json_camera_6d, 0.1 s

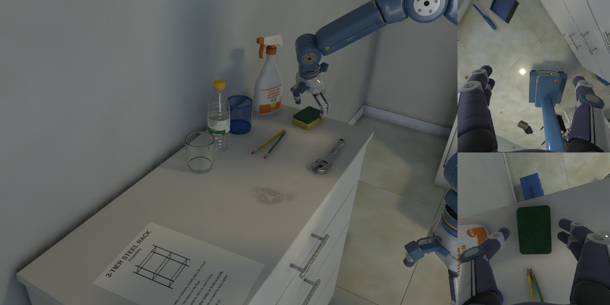R 262 -147 1489, 17 60 78, 73 46 -51, 80, tips 0 -49 146, 12 48 147, -12 48 147. L 336 230 757, -2 83 56, -22 -55 81, 126, tips 0 75 145, 12 -74 147, -12 -74 147. Camera 1623, 2 -83 -56
{"right": {"position": [0.262, -0.147, 1.489], "rotation": [0.664, -0.657, 0.357, 0.728, 0.462, -0.506], "gripper": 0.080, "thumb": [0.000, -0.049, 0.146], "index": [0.012, 0.048, 0.147], "middle": [-0.012, 0.048, 0.147]}, "left": {"position": [0.336, 0.230, 0.757], "rotation": [-0.975, 0.111, -0.192, -0.221, -0.548, 0.807], "gripper": 0.126, "thumb": [0.000, 0.075, 0.145], "index": [0.012, -0.074, 0.147], "middle": [-0.012, -0.074, 0.147]}}

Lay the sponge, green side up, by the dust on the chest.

{"right": {"position": [0.261, -0.139, 1.495], "rotation": [0.660, -0.660, 0.358, 0.732, 0.460, -0.502], "gripper": 0.080, "thumb": [0.000, -0.049, 0.146], "index": [0.012, 0.049, 0.147], "middle": [-0.012, 0.049, 0.147]}, "left": {"position": [0.336, 0.230, 0.757], "rotation": [-0.975, 0.109, -0.193, -0.221, -0.548, 0.807], "gripper": 0.126, "thumb": [0.000, 0.075, 0.145], "index": [0.012, -0.074, 0.147], "middle": [-0.012, -0.074, 0.147]}}
